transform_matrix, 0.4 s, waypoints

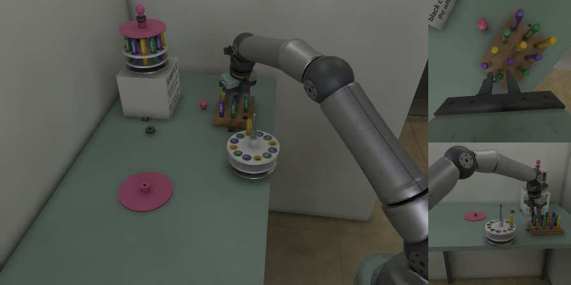R 490 -571 93, 17 -20 -97, -76 -64 0, 28. Base. Camera 378 486 767, 13 -77 -62, -99 -15 -2
matrix: 0.623 -0.765 0.165 0.490 -0.738 -0.645 -0.199 -0.571 0.259 0.002 -0.966 0.093; gripper: 0.028
base: 0.000 0.000 0.000

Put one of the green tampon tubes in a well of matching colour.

matrix: 0.623 -0.765 0.165 0.490 -0.738 -0.644 -0.199 -0.571 0.259 0.002 -0.966 0.095; gripper: 0.012
